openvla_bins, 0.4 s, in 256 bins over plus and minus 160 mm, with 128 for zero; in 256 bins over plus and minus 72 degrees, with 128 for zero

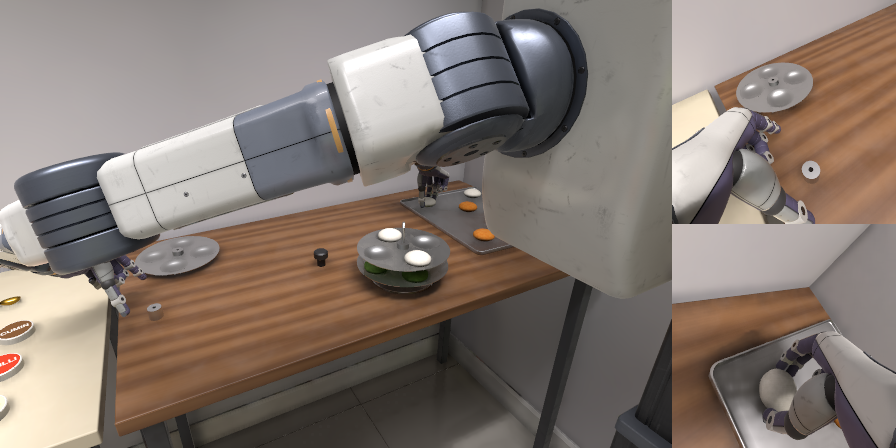R 280 -74 1250, 3 91 42, 57 -36 74, 47, tips 15 14 124, 24 76 125, 6 77 125, -10 40 63, -21 39 57. L -383 127 768, 47 77 44, 17 41 -90, 71, tips 15 12 123, 15 -105 124, 6 -43 75, -10 -41 66, -21 -39 59. Base. Camera 484, -3 -91 -42

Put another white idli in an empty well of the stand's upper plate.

127 124 123 128 127 128 85 128 128 128 128 128 128 128 128 128 128 128 127 128 129 127 128 128 128 128 128 128 190 128 128 128 128 128 128 128 128 128 128 128 128 128 128 128 128 128 128
